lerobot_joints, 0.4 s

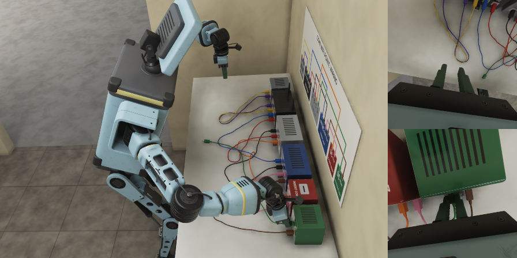R joints 89 58 -81 85 67 -60 32, 593 -406 827, 35 -1 -94, 0 -100 1, 14. L joints 121 79 -86 130 95 -95 52, 375 351 1023, 8 0 -100, 0 -100 0, 28. Torso joints 437. Base. Camera 391 -1251 2042, -10 75 -65, 99 5 -9
{"right_j1.pos": 89.0, "right_j2.pos": 57.6, "right_j3.pos": -80.6, "right_j4.pos": 85.0, "right_j5.pos": 66.8, "right_j6.pos": -59.9, "right_j7.pos": 31.7, "right_grip.pos": 13, "left_j1.pos": 120.5, "left_j2.pos": 78.6, "left_j3.pos": -85.9, "left_j4.pos": 130.1, "left_j5.pos": 94.8, "left_j6.pos": -94.6, "left_j7.pos": 51.7, "left_grip.pos": 25, "t1.pos": 436.6, "forward.pos": 0.0, "left.pos": 0.0, "turn_left.pos": 0.0}

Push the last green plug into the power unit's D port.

{"right_j1.pos": 89.0, "right_j2.pos": 58.1, "right_j3.pos": -80.5, "right_j4.pos": 85.8, "right_j5.pos": 66.6, "right_j6.pos": -59.9, "right_j7.pos": 31.8, "right_grip.pos": 25, "left_j1.pos": 120.5, "left_j2.pos": 78.6, "left_j3.pos": -85.9, "left_j4.pos": 130.1, "left_j5.pos": 94.8, "left_j6.pos": -94.7, "left_j7.pos": 51.7, "left_grip.pos": 25, "t1.pos": 436.6, "forward.pos": 0.2, "left.pos": 0.0, "turn_left.pos": 0.0}
